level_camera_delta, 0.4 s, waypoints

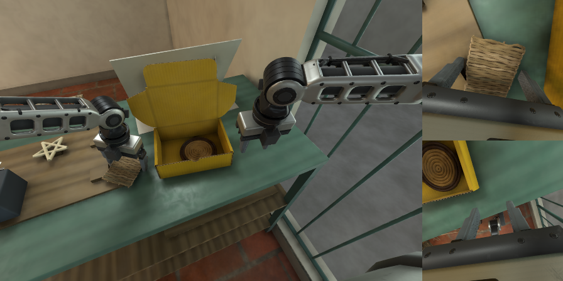R 112 372 309, -3 99 17, 98 0 20, 50. L -262 483 331, -12 99 2, 98 12 -18, 102. Base. Head -12 49. Camera 1326, 0 75 66, 100 0 0

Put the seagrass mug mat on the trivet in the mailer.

R500500500 L500506500501500500496 B500500500
